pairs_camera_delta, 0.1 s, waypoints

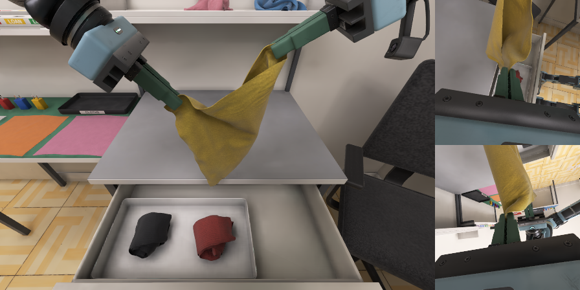R 96 -149 272, -81 33 49, -13 70 -70, 2. L -72 -74 290, 65 52 55, 7 68 -73, 2. Base. Head 0 42. Camera 523, 0 -74 -67

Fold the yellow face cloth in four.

R: position x=+10 y=+22 z=+6 rotation rx=-13.4 ry=+4.3 rz=+7.2 grip=-2 | L: position x=-4 y=-3 z=-3 rotation rx=+0.0 ry=-4.5 rz=+6.4 grip=-2 | base forward=+0 left=+0 turn_left=+0.0 | head pan=+0.0 tilt=-0.5
